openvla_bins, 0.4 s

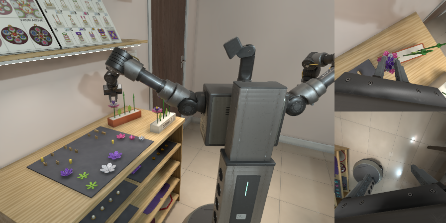R 878 -53 1382, -1 92 38, 100 1 1, 110. L -355 -76 1409, -15 64 75, 96 -10 28, 25. Base. Camera 654, 1 -92 -38

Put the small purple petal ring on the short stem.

128 128 128 128 128 128 255 128 131 129 128 128 128 54 128 128 128
